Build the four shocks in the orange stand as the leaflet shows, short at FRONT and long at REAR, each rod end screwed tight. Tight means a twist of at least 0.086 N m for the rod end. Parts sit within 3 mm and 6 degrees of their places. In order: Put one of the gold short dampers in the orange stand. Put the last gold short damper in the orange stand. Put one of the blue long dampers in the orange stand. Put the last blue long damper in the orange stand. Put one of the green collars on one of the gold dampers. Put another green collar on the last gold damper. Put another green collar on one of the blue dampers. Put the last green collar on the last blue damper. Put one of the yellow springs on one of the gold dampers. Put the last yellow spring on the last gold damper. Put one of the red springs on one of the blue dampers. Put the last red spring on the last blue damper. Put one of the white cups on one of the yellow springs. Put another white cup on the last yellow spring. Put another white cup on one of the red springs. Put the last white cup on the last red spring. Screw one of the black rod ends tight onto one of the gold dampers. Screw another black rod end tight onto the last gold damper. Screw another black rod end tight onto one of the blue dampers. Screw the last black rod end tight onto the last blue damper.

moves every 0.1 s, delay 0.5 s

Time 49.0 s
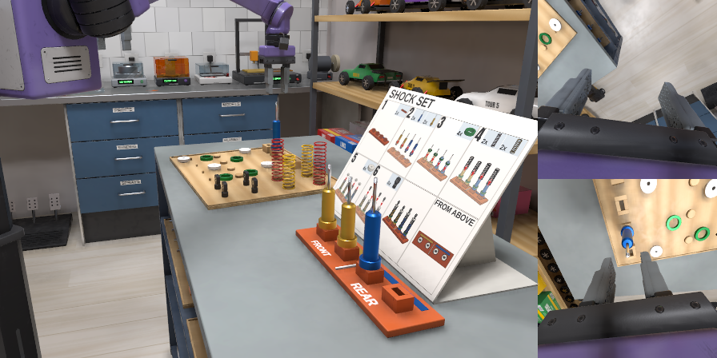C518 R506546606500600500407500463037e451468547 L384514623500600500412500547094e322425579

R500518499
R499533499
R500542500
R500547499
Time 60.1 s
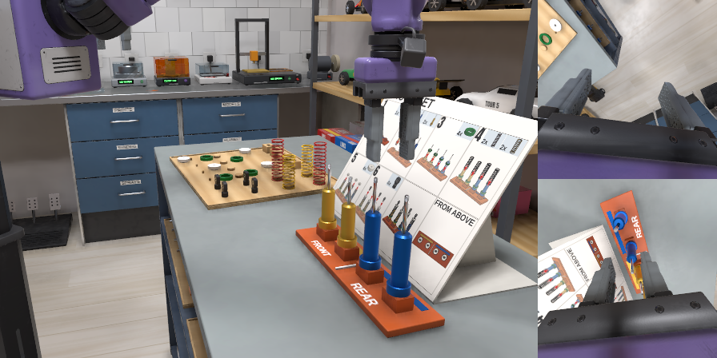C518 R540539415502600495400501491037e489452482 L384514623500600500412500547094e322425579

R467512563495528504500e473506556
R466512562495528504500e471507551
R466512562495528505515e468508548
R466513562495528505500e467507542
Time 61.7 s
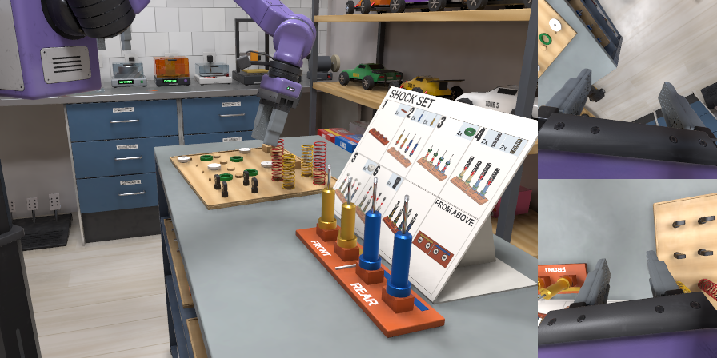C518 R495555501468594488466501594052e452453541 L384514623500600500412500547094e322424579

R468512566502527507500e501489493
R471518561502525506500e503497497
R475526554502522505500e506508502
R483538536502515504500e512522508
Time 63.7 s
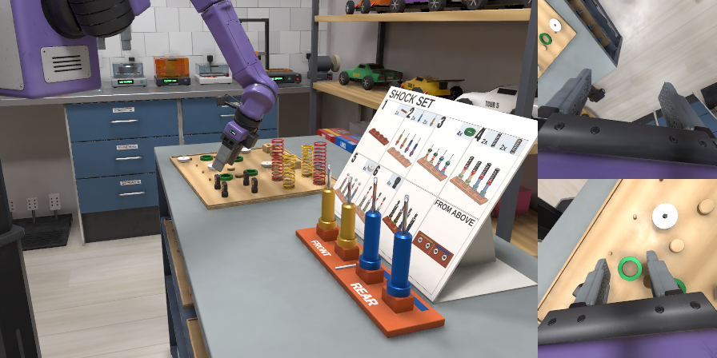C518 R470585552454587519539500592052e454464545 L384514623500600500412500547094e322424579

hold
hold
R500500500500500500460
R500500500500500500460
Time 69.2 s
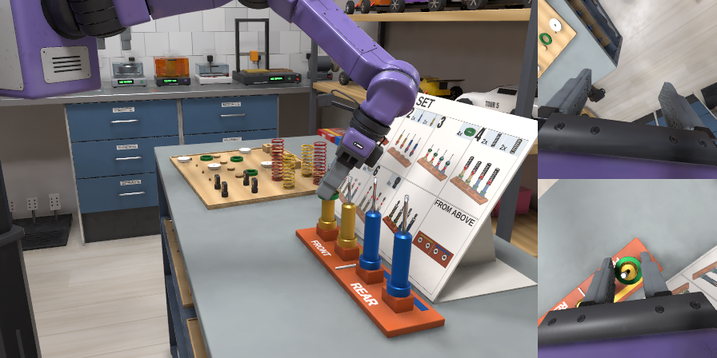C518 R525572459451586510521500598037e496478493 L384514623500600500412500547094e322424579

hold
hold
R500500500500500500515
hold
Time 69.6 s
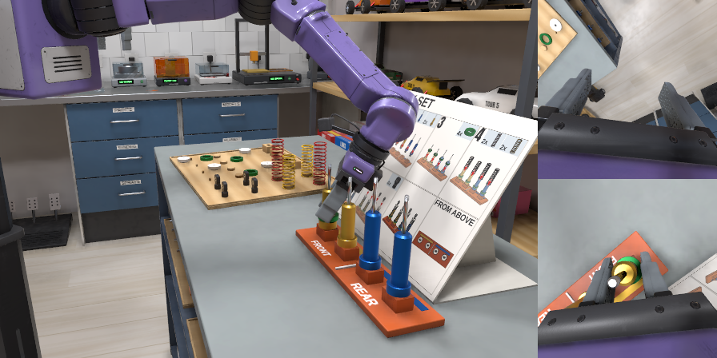C518 R526580459451587511521500598037e497482492 L384514623500600500412500547094e322424579

hold
hold
hold
hold
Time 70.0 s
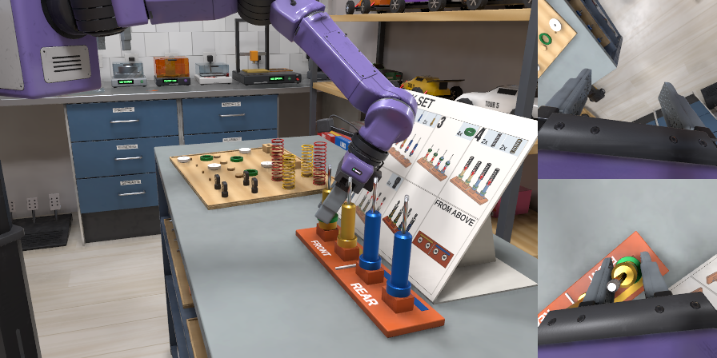C518 R526580459451587510521500598037e497482492 L384514623500600500412500547094e322424579

R500490500
R500478500
R500459500
R499444500e493466512
R499434500e490462514
R498433502500499501500
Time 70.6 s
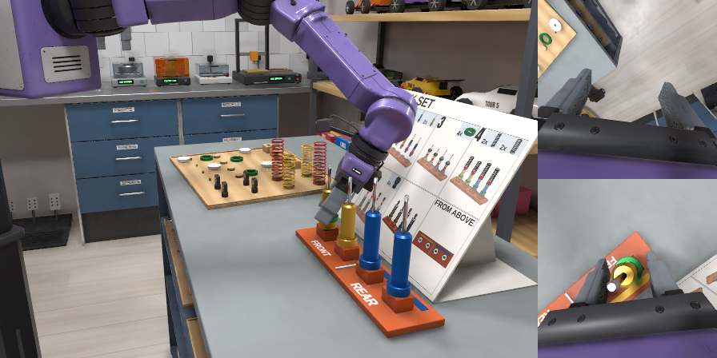C518 R526580459451587510521500598052e497481492 L384514623500600500412500547094e322424579

R494440513500497501500
R489452526500493501500
R483474542500490501500
R479493554500487501500e475486547
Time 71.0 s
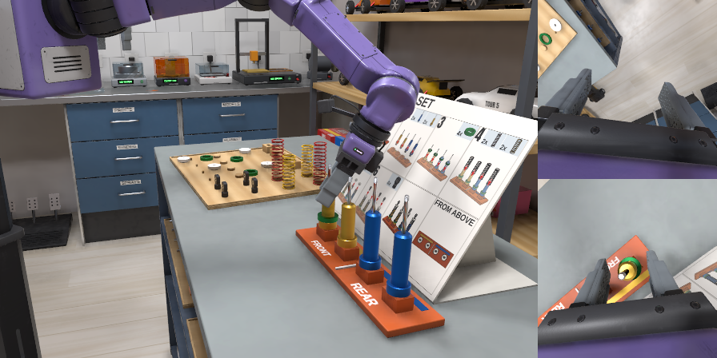C518 R526565459452587510521500598052e495470496 L384514623500600500412500547094e322425579

R476507561500486501500e474494549
R475512562500485501500e472498548
R475514562500485501500e470498543
R476514561500485501500e469500540
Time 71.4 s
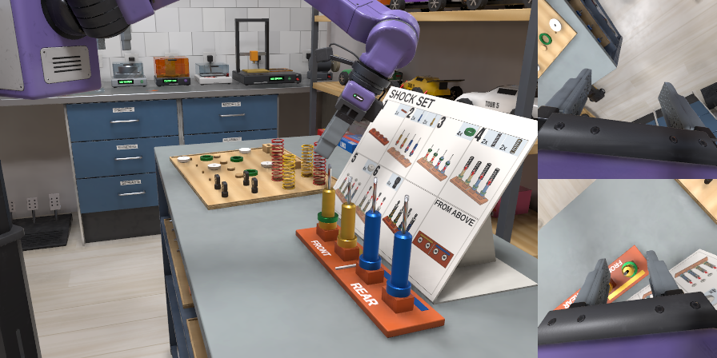C518 R524546464451587508516500599052e488458504 L384514623500600500412500547094e322425579

R476513561500485500500
R476513561500485500500
R476513561500485500500
R476513561500485501500e469505527
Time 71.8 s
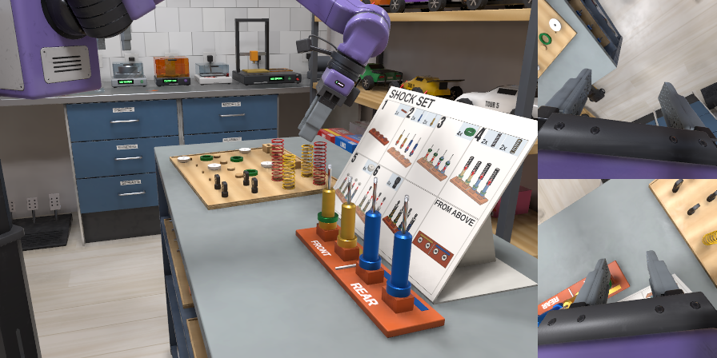C518 R516548485450587500499500600052e478456521 L384514623500600500412500547094e322425579

R476513561501485501500e469506525
R476514562501485500500e470508523
R477514562501485500500e473509520
R477514562500485500500e475511518
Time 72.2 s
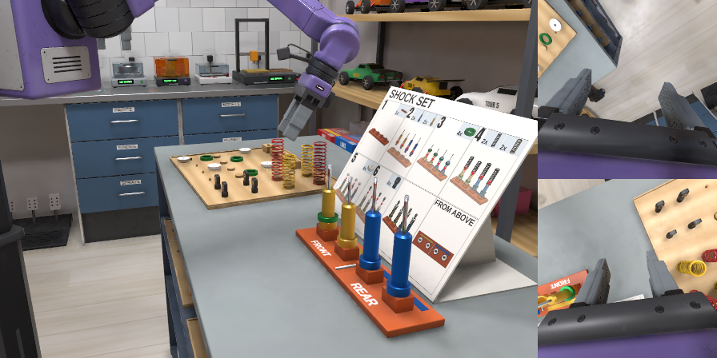C518 R507552506451587490481501598052e467456533 L384514623500600500412500547094e322425579

R477513561500486500500e477512516
R477514560501486500500e480515515
R478519557501487500500e486519513
R481526551501488500500e491526512
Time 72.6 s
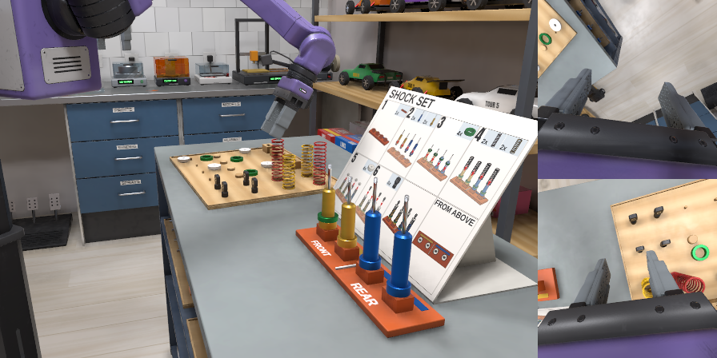C518 R499557527454587481463500593052e457459541 L384514623500600500412500547094e322425579

R487538535500491500500e500532509
R493547519e506536506
R498546506e508533503
R500538501501500500500e508527501
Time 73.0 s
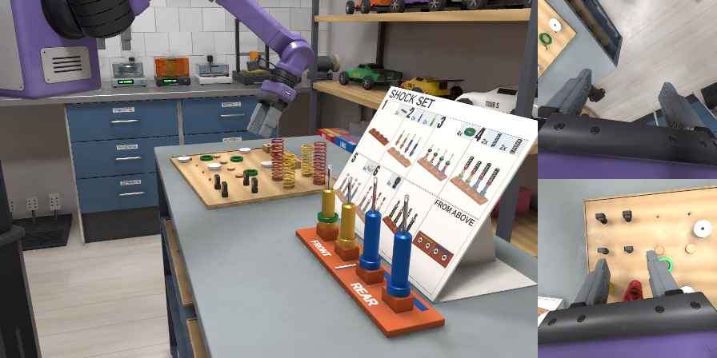C518 R491562548458587473448501585052e449464547 L384514623500600500412500547094e322425579

R501522499e506516500
Re502507500
hold
R500500500
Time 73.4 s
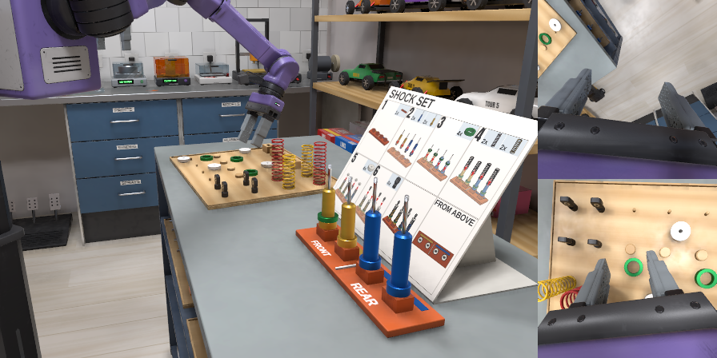C518 R486575560460586469439501579052e450476549 L384514623500600500412500547094e322425579

hold
R501501499
R500505499
R499509499
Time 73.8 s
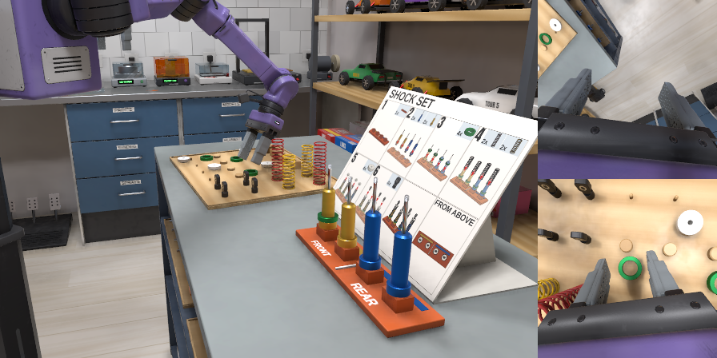C518 R487583560460586469439500579052e452480549 L384514623500600500412500547094e322425579

R498515500
R499517500
R500516500
R500512500
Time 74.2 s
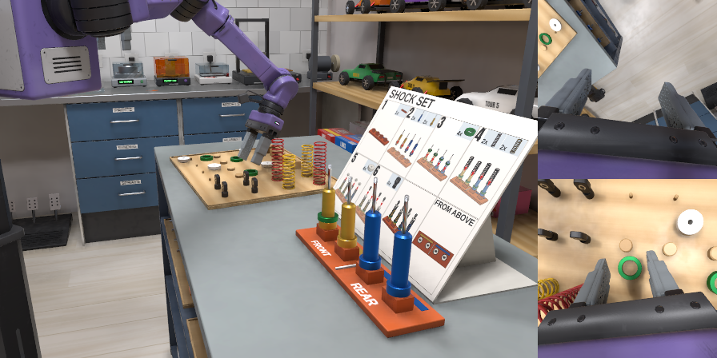C518 R487583560460586469439500579052e452480549 L384514623500600500412500547094e322425579

R500507499
hold
R500501500
hold
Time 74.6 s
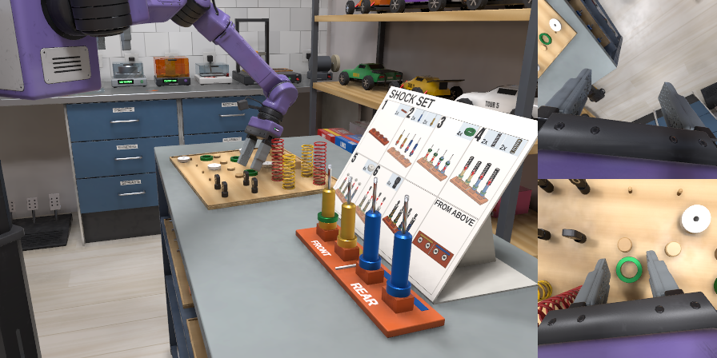C518 R486588560460586469439500579052e453484549 L384514623500600500412500547094e322425579

R500500500500500500460
R500500500500500500460
R500500500500500500462
hold
hold
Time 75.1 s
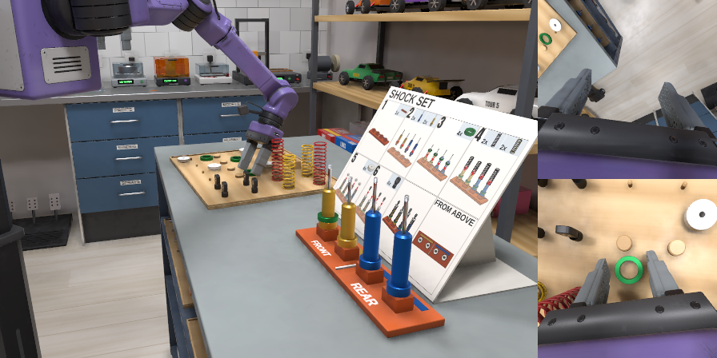C518 R486590560460586469439500579052e453485549 L384514623500600500412500547094e322425579

hold
R500491500
R499480500
R499462500e488472503
R500449499
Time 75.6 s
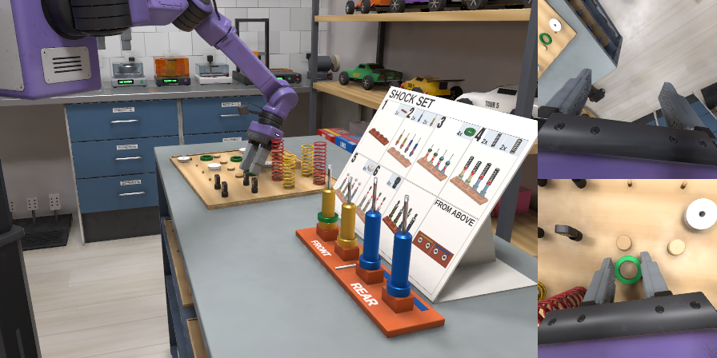C518 R486590560460586469439500579037e453485549 L384514623500600500412500547094e322425579

R502439494
R505438486e495450490
R511449470
R517463454500501501500
R522476441
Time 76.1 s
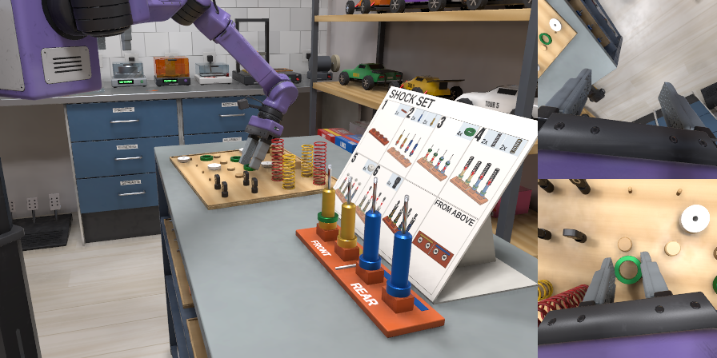C518 R486582560460587470439500579037e450477550 L384514623500600500412500547094e322424579

R523483437
R524487436499501500500e514489489
R523488435499501500500e516492489
R524488435e518494488
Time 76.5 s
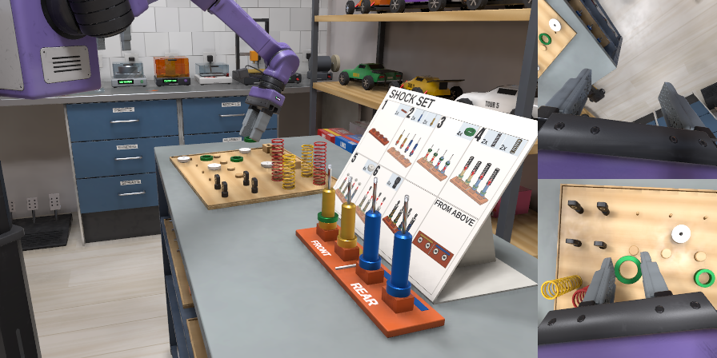C518 R488563554461587470439500580037e449462546 L384514623500600500412500547094e322425579

R524488435499501500500e521495486
R524488435499501500500e523496484
R524488435e524497483
R524488436e525498481
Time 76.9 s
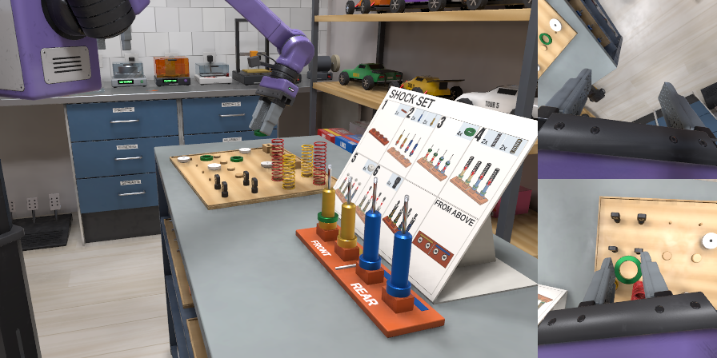C518 R497557533460587471441499581037e454456542 L384514623500600500412500547094e322425579

R524487436500501500500e526500479
R523487436
R524487435
R524488436499501499500
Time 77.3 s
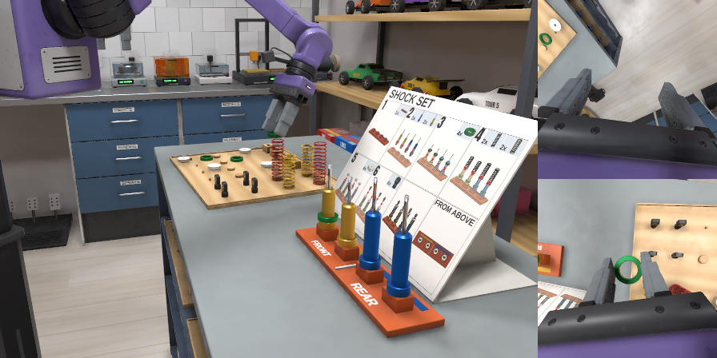C518 R505553511459586471442499581037e462455536 L384514623500600500412500547094e322425579

R524488436
R524488436499501499500e528507468
R524488436e528509465
R524488435499501500500e527510462
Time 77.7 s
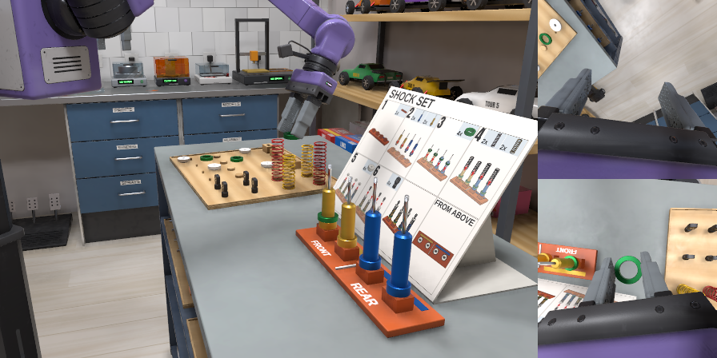C518 R513548489458586472443499582037e472455528 L384514623500600500412500547094e322425579

R524490436e526512459
R522499440e524515458
R520511448500501499500e522521461
R514522465
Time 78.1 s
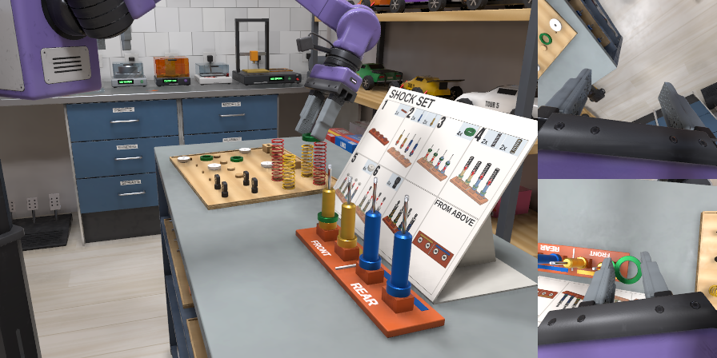C518 R521544467458587472444499583037e482456516 L384514623500600500412500547094e322425579

R508526482
R503520495
hold
R500502501
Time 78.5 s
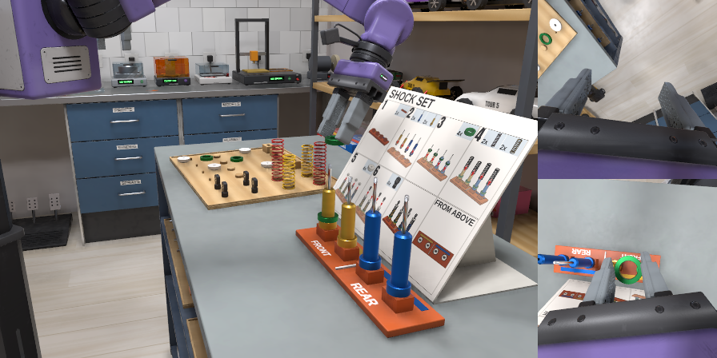C518 R529542445457586473445499584037e490461502 L384514623500600500412500547094e322425579

hold
hold
R501510500
R501521500
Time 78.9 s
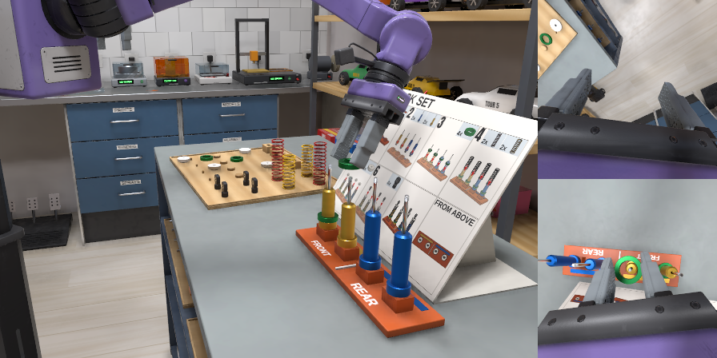C518 R532549438458586473446500584037e493466498 L384514623500600500412500547094e322424579

R501534500
R501539500
R500534500
R500525500
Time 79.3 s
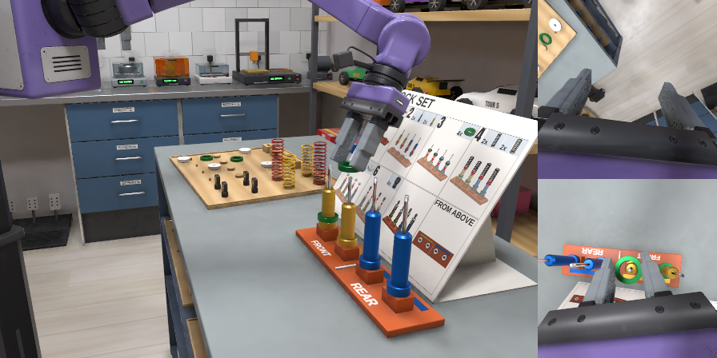C518 R532550438458587473446500584037e493466497 L384514623500600500412500547094e322424579

R500520500
R500521501
R499529500
R500535500e503525495
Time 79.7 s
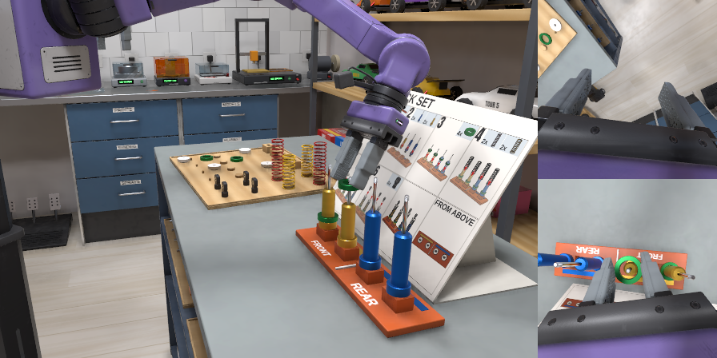C518 R532561438457586473446500584037e496473495 L384514623500600500412500547094e322424579

R500533499
R501524500
R500512500
hold
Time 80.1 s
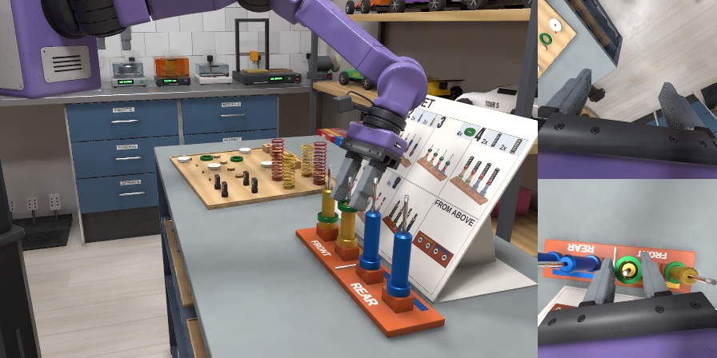C518 R532569438458586473446500584037e496478493 L384514623500600500412500547094e322424579

hold
hold
hold
R500500500500500500515
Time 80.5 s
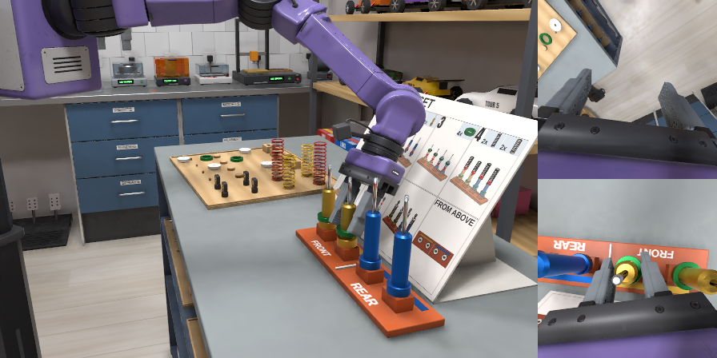C518 R533579438458586473446500584037e497485491 L385514623500600500412500547094e322425579

hold
hold
hold
hold
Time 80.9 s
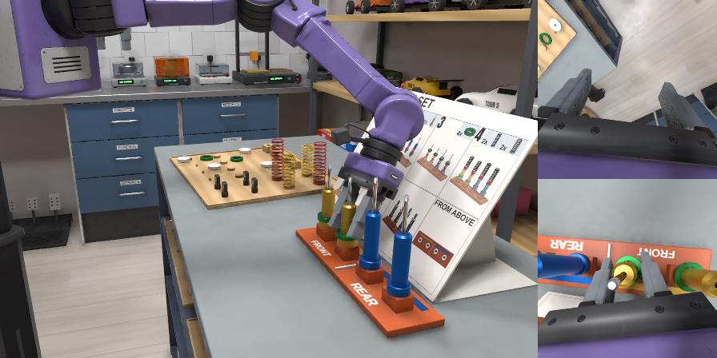C518 R532580438458587473446500584037e497485491 L384514623500600500412500547094e322425579

hold
R500490500
R500479501
R500460501
R500446501
R500436500
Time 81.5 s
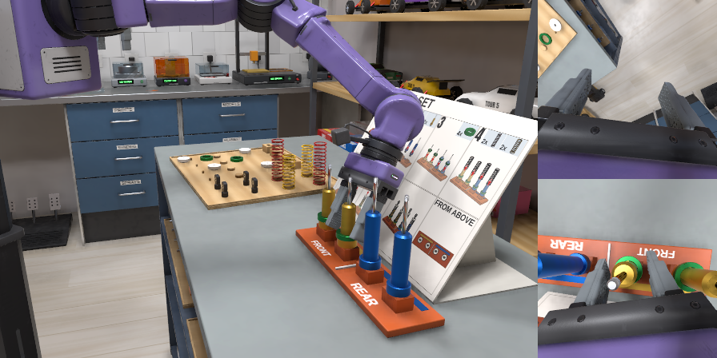C518 R532580438458587473446500584052e497485491 L384514623500600500412500547094e322425579

R498434501e490463514
R494440512500501501500
R490450525500502501500
R484471542500503501500
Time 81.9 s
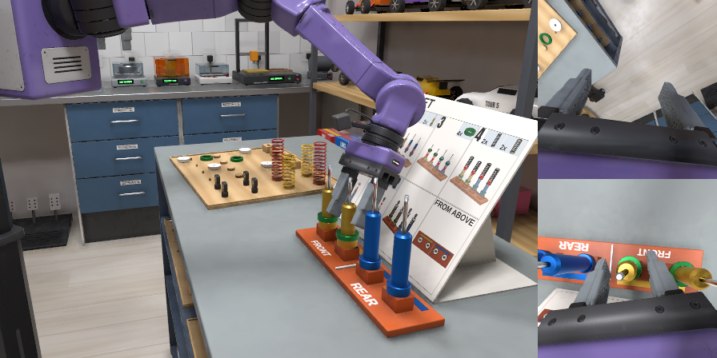C518 R533569439458587473446500584052e496477494 L384514623500600500412500547094e322425579

R480491554499505501500
R477505562499505501500
R476511564500505501500e479493538
R476512564500505501500e478495536
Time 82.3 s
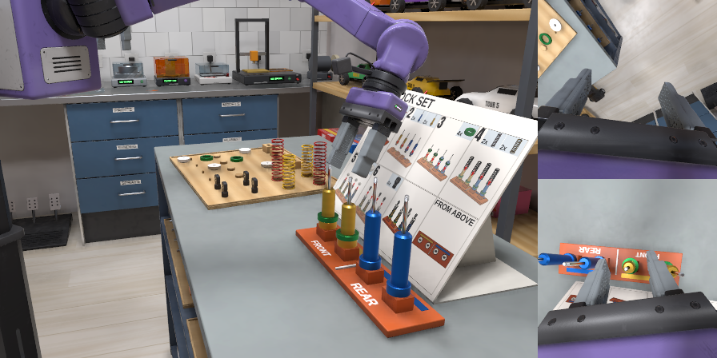C518 R531548442458587473446500584052e492464500 L384514623500600500412500547094e322425579

R475513564500506501500e478496533
R476513564500506501500e478496529
R476513564501506501500e477496527
R476513564501505501500
